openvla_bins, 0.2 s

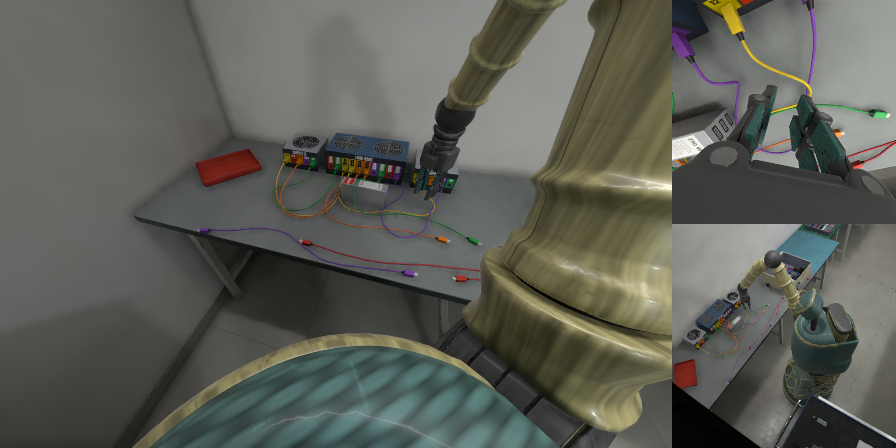R 285 -109 708, -1 69 72, 61 58 -55, 29. Base. Head -27 46. Camera 526, 0 -69 -72

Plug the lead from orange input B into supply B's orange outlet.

129 141 117 127 162 161 65 128 128 128 128 128
